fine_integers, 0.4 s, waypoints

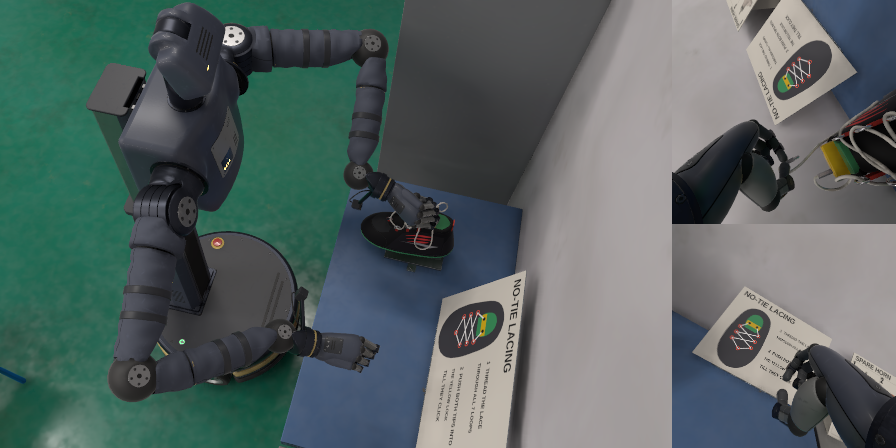R 526 -322 171, 49 17 -86, 87 -1 50, 5, tips 18 33 107, 18 61 108, 6 44 74, -10 40 66, -21 39 60. L 632 51 235, 86 42 -28, -45 89 -4, 0, tips 18 -37 106, 19 -52 108, 7 -44 67, -10 -42 60, -21 -41 54. Base. Camera 519 -818 1637, -8 48 -87, 97 23 4
52650,-32191,17064,19543,20198,6976,476,1778,3268,10656,1816,6128,10837,602,4359,7408,-1026,4036,6593,-2123,3940,5978,63172,5073,23504,-4651,18099,2834,0,1807,-3684,10602,1922,-5210,10828,673,-4385,6652,-1004,-4197,5966,-2120,-4067,5358,0,0,0

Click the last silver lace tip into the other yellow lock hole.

52652,-32205,17048,19543,20198,6973,471,1786,3202,10665,1812,6109,10826,569,4368,7400,-1032,4037,6583,-2166,3940,5917,63292,5736,21561,-3864,17821,3337,52,1820,-3944,10485,1957,-5003,10715,672,-4402,6631,-1019,-4194,5942,-2077,-4069,5353,-3,-1,0
